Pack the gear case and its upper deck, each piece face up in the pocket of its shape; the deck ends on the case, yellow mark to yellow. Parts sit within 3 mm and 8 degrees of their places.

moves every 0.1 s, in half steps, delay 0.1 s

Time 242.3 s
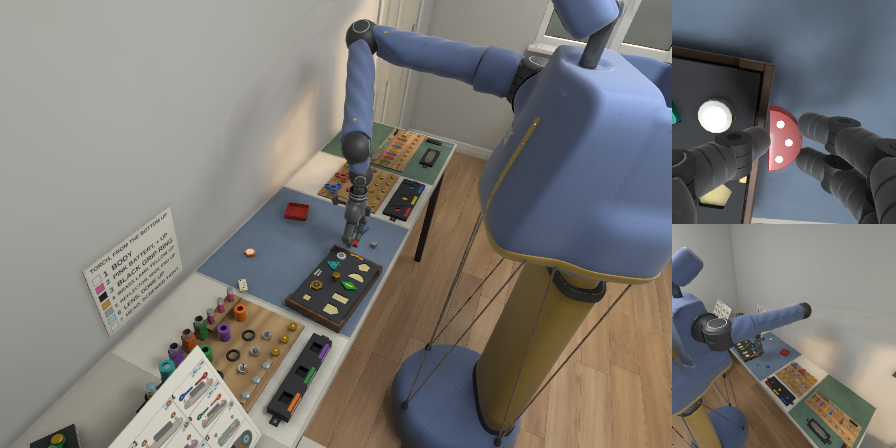C540 R541751529500600499542500591020t500478676i515520678m485520678e539611622

R514496388500514500500e455516399
R515502397500512500500e463522406
R513504416500508500500e474522423
R510502438e483516445
R506498464e492508474
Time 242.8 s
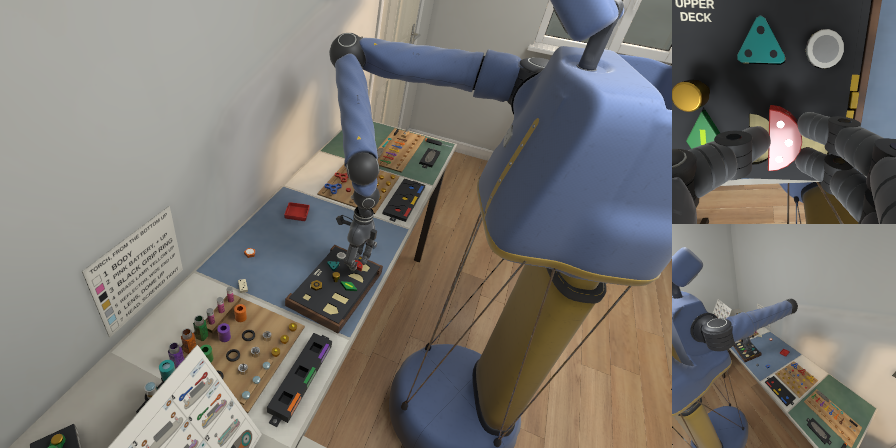C540 R544750502500600500553500585020t500478676i515520678m485520678e528616595

R505500485e498506495
Re501502503
hold
hold
hold
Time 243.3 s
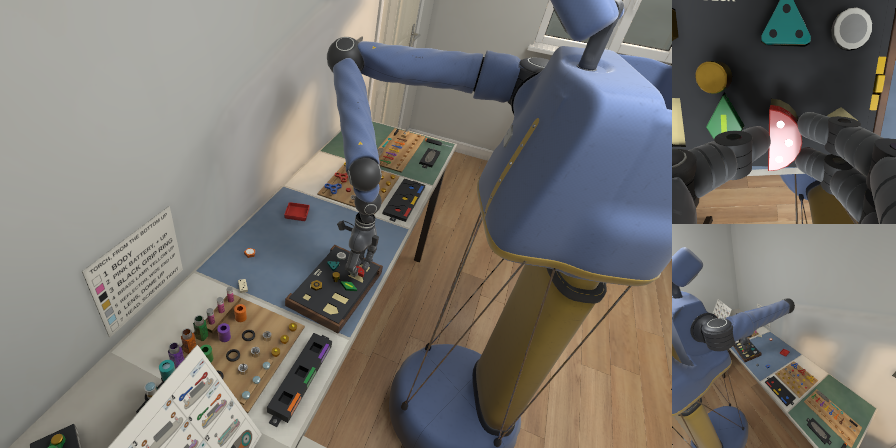C540 R545750497500600500553500585020t500478676i515520678m485520678e526616591

R501508496500502500500
R501518496500504500500
R501520498
R503514499
R503510499
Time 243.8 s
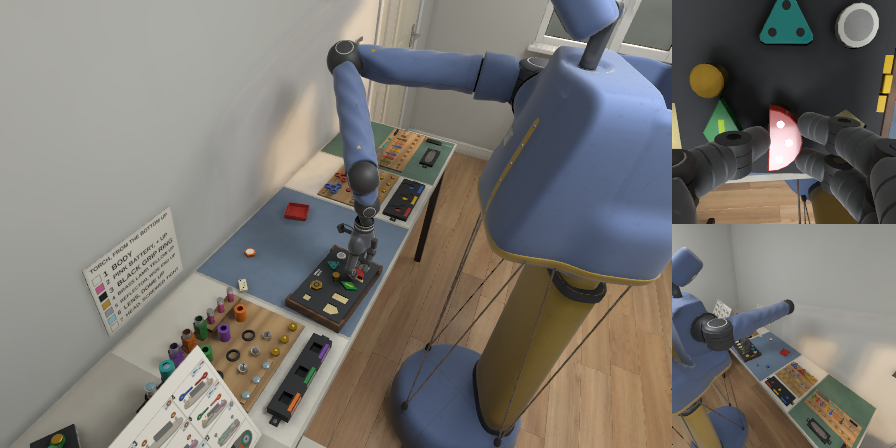C540 R545754497501600500554500584020t500478676i515520678m485520678e526620590

R501508496t500503499i500497499
Rt500501500i500499500m500499500
Rt500499500i500501500m500501500
Rt500498500i500502500m500502500
Rt500496500i500504500m500504500
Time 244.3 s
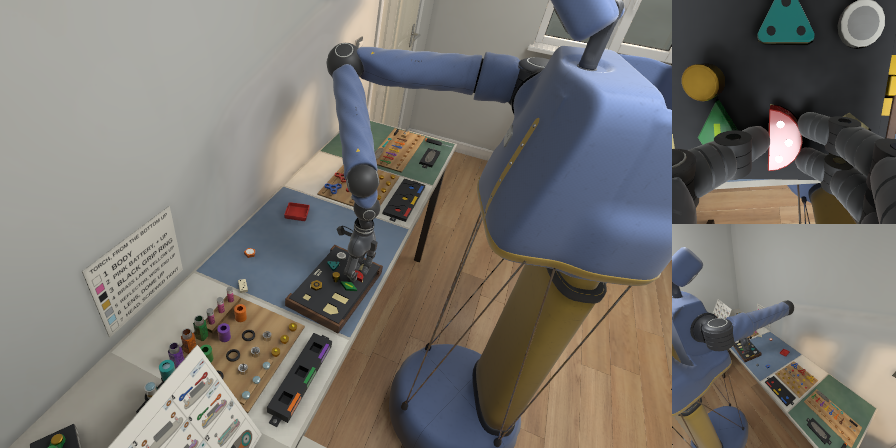C540 R545756497500600500554500584021t500477676i515520678m485521678e526621590

Rt500495500i500505500m500505500
Ri500505500
Rt500496500i500504500m500504500
Ri500503501
hold
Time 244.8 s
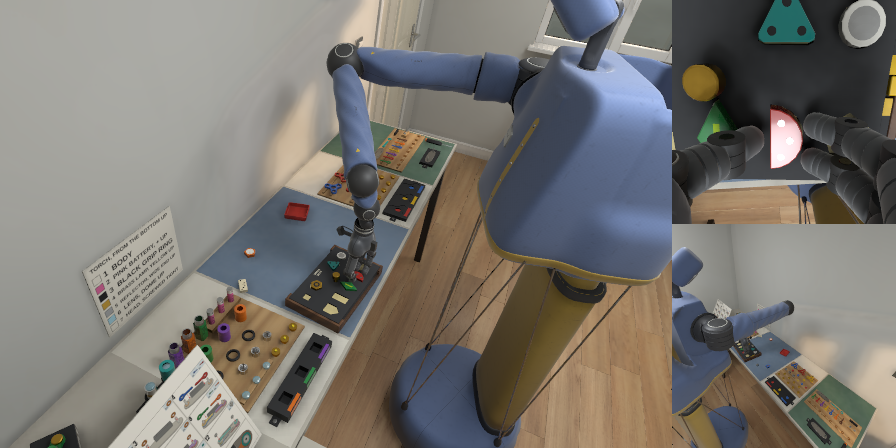C540 R545756497500600500554500584031t500472676i515525678m485526678e526621590

Ri500502501
Rm500499500
Rm500499500
R503496499t500502500i500500501m500497500
R503480499t500501500i500499500m500499500
R504466506t500504499i500496498m500498499
R514466537t500504499i500495498m500498499
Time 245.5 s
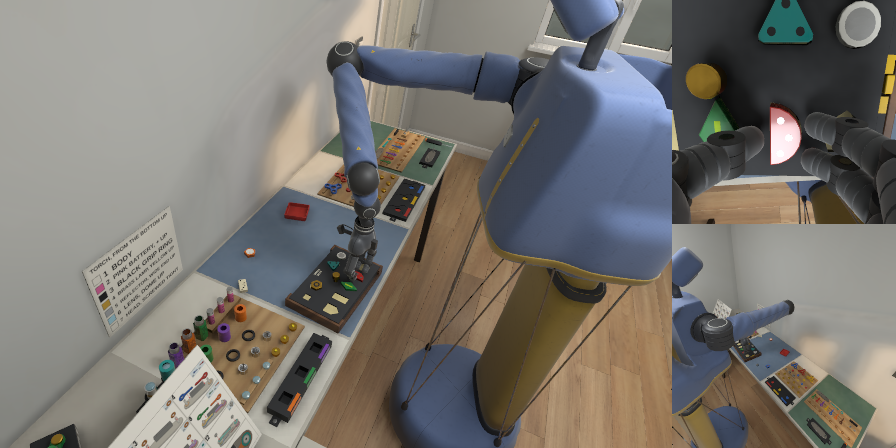C540 R545752497500600500554500584029t500473676i515524678m485525678e526618591

R530480572t500499500i500499500m500500501e521478578
R539494599t500501500i500499500m500499500e533486599
R542502608500498500500t500502500i500498500m500498500
R543510611
R541514606t500500501i500502501m500500501
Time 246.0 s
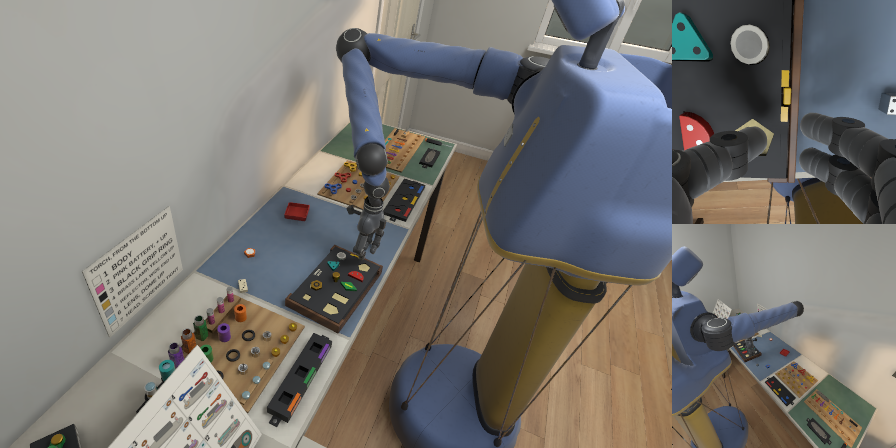C540 R554750520500600499553501585024t500476675i515521677m485523677e533615610

R540518597e555508600
R534520584
R526516564502498501500
R519512543
R508506520
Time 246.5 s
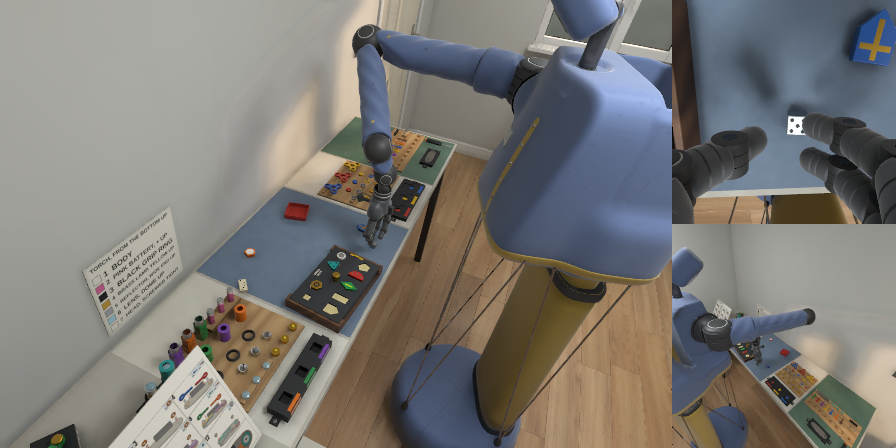C540 R562755542500600499552501585026t500475676i515524678m485524678e547618635

R503500503
hold
hold
R501510498
R501522498
